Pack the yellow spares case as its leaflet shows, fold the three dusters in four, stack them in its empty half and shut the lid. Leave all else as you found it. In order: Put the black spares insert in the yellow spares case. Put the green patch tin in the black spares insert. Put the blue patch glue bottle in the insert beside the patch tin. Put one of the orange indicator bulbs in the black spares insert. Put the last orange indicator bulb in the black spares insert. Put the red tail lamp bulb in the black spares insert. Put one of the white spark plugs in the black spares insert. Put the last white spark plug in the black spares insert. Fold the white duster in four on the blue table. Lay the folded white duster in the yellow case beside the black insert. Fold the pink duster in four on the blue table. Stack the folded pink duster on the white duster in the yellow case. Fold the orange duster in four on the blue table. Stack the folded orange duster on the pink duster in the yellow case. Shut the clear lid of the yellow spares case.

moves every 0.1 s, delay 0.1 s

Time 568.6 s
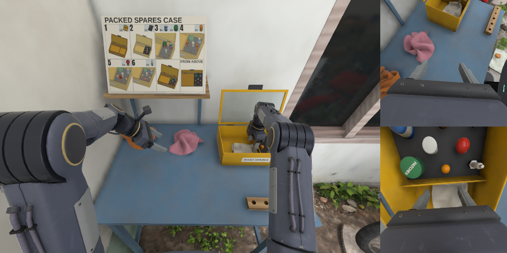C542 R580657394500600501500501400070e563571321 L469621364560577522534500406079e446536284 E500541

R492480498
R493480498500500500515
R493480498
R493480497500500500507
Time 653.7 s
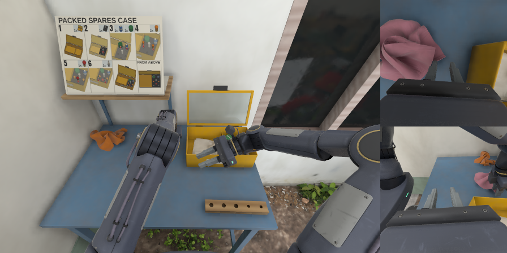C542 R505622341410541487485500599032e586552292 L473663405500596527600501499031e476574318 E500541

L497506507
L498506506
L498507505
L498506502
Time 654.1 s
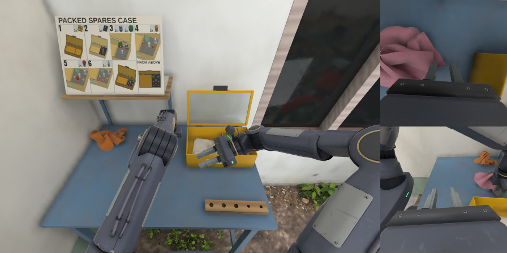C542 R505622341410541487485500599032e586552292 L473666409500596526600501499031e475579321 E500541

L499505500
L499505499
L499505499e503506502
hold
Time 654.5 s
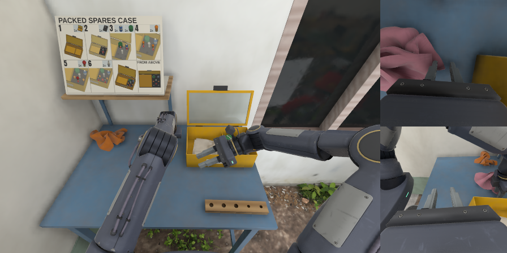C542 R505622341410541487485500599032e586551292 L472669409500596527600500499031e476580322 E500541

hold
hold
L498501499500500499494
L497501499500500499489
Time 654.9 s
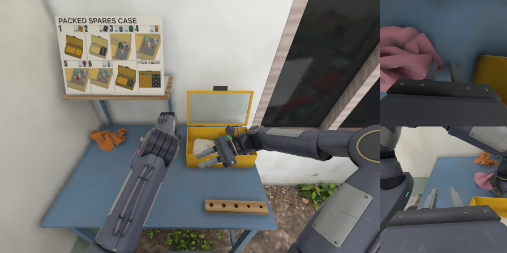C542 R505622341410541487485500599032e586552292 L472669409500596527600500498031e476580322 E500541

L497501499
L497501499500500500484
L497501498
L496501498500500500493
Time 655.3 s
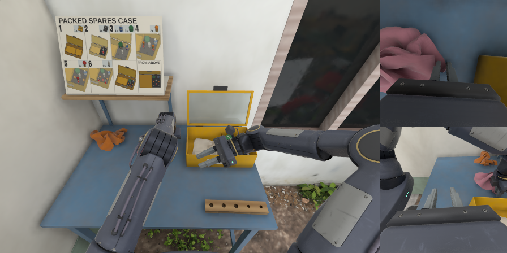C542 R505622341410541487485500599032e586552292 L471669409500596527600500498015e475580322 E500541

L495501499500500500493
L496501499500500500495
hold
L498501499
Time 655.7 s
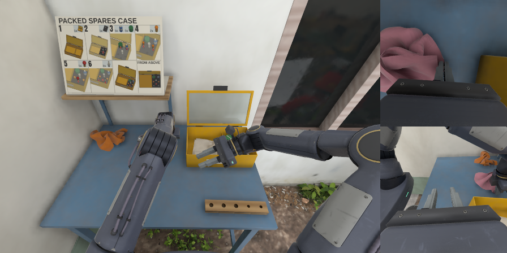C542 R505622341410541487485500599032e586552292 L470669409500596527600500498002e475580322 E500541

hold
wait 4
L498498496
L497495493
L498492492
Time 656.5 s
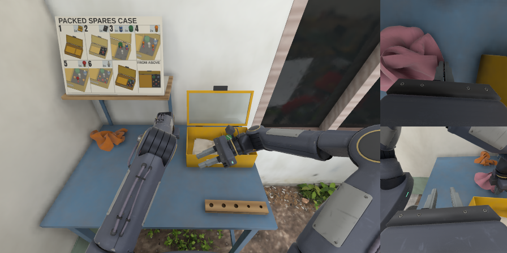C542 R505622341410541487485500599032e586552292 L469668408500596527600500499002e475578321 E500541

L498491492
L498489488
L497486483
L496485480
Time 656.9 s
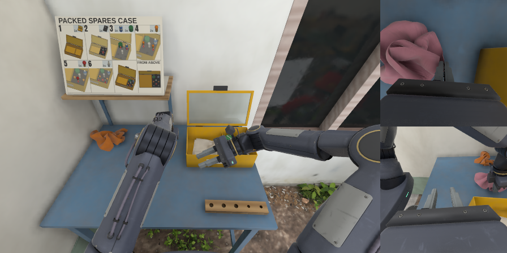C542 R505622341410541487485500599032e586552292 L469664403500596527600500498002e475571317 E500541

L496486481
L498491488
hold
hold
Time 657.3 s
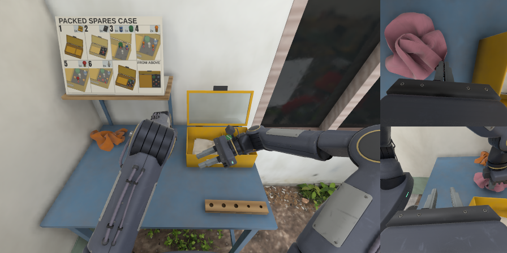C542 R505622341410541487485500599032e586552292 L468660398500596527600500498002e475566314 E500541

hold
L499493495500501500500
L499486490500504501500
L499479485499507501500
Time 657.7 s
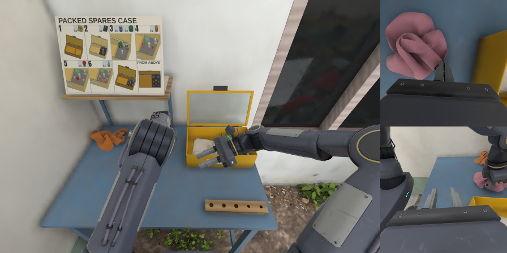C542 R505622341410541487485500599032e586552292 L468657396500596527600501496002e475563311 E500541

L498475481499508502500
L498472480499508503500e499480481
L498471480499509503500e499481480
L499472480499509502500
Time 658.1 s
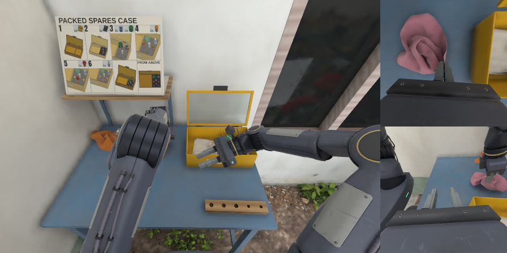C542 R505622341410541487485500599032e586552292 L467646388500597526598504483002e473554303 E500541

L498473480499509502500
L499472481499511503500
L500470482498513504500
L500470483498514503500
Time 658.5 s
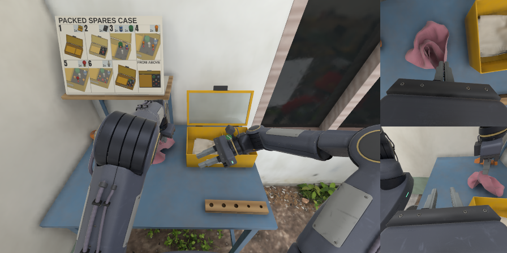C542 R505622341410541487485500599032e586552292 L467633380500597524594508467002e470545294 E500541

L500471484499514503500
L500470483499514503500
L500470483498514504500e493489483
L500471484498514504500e493490484
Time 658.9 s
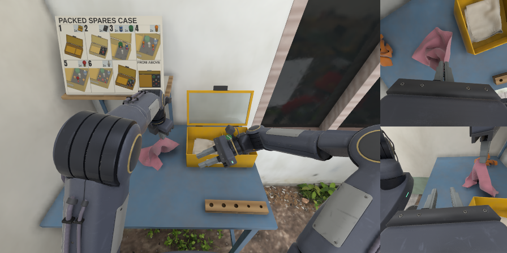C542 R505622342410541487485500599032e586552292 L467620373500597522584512447002e465539285 E500541

L500471484499514503500e491491484
L500470483499514503500
L500470482498514503500
L501470481498514503500
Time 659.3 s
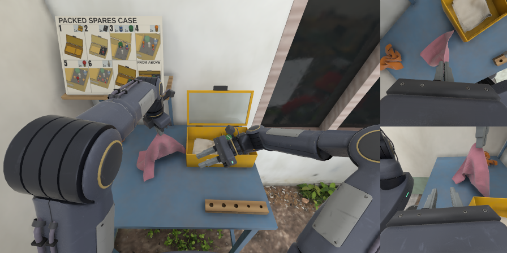C542 R505622342410541487485500599032e586552292 L467607366500598520570514430002e460535277 E500541

L501470480498516503500
L501470480498516503500
L501471480498515503500
L500471479498516503500
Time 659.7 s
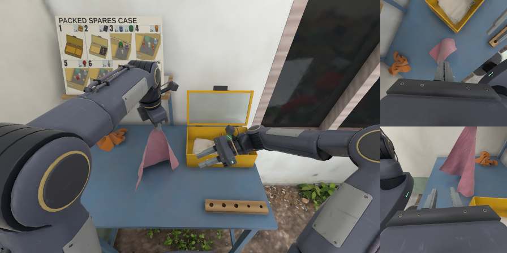C542 R505622342410541487485500599032e586552292 L468594358500598518551515415002e453532270 E500541

L500469479499517503500
L500470479499516503500
L501472480498515503500
L501477482498513502500
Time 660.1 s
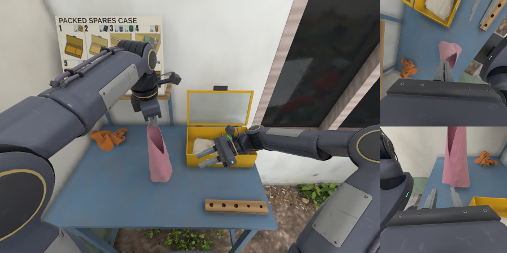C542 R505622342410541487485500599032e586552292 L468581349500599516528515405002e447530265 E500541

L501483484498511502500
L500486485498510501500
L501486485499510501500e497499493
L501485485499511501500
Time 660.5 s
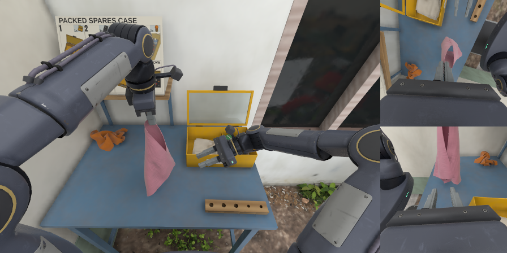C542 R505622342410541487485500599032e586552292 L469574343500599514512513402002e444530261 E500541

L501485486499510502500
L500489489499507501500
L500493492499505501500
hold
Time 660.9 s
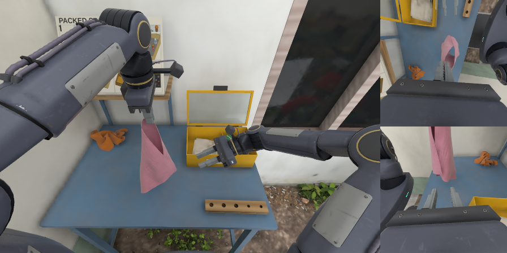C542 R505622342410541487485500599032e586552292 L469569338500599512500512401002e442530260 E500541

hold
hold
hold
hold
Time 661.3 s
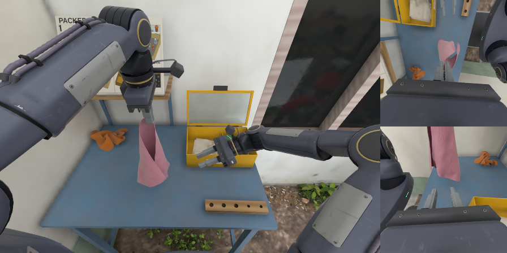C542 R505622342410541487485500599032e586552292 L469569338500599512499512401002e442530260 E500541

hold
hold
hold
hold
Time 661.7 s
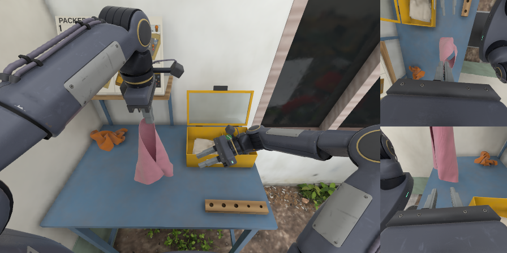C542 R505622342410541487485500599032e586552292 L469569338500599512499512401002e442530260 E500541

hold
hold
hold
hold
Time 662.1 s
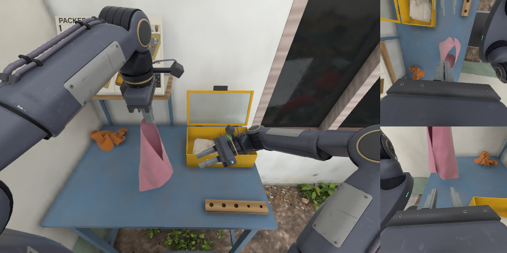C542 R505622342410541487485500599032e586552292 L469569338500599512499512401002e442530260 E500541

hold
hold
hold
hold
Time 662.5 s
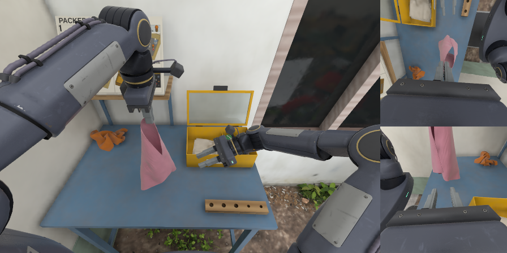C542 R505622342410541487485500599032e586552292 L469569338500599512499512401002e442530260 E500541

hold
hold
hold
hold
